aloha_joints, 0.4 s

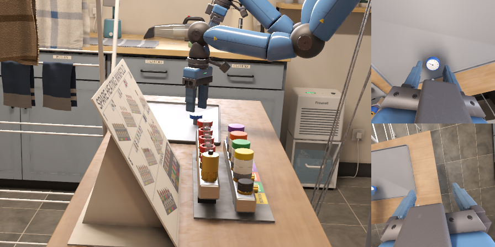R joints 17 12 119 6 -111 -13, 518 -323 1093, 34 0 -94, 0 -100 0, 94. L joints -19 24 72 0 -96 -16, 551 54 923, -1 0 -100, -57 -82 0, 54. Torso joints 807. Base. Camera 577 1770 1338, 0 -96 -27, -100 -2 5
[-0.332, 0.415, 1.249, -0.002, -1.670, -0.272, 0.58, 0.289, 0.211, 2.070, 0.105, -1.943, -0.233, 1.00, 0.807, 0.000, 0.000, 0.000]

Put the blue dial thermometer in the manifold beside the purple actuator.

[-0.329, 0.415, 1.238, -0.001, -1.659, -0.275, 0.58, 0.289, 0.211, 2.070, 0.105, -1.943, -0.233, 1.00, 0.807, 0.000, 0.000, 0.000]
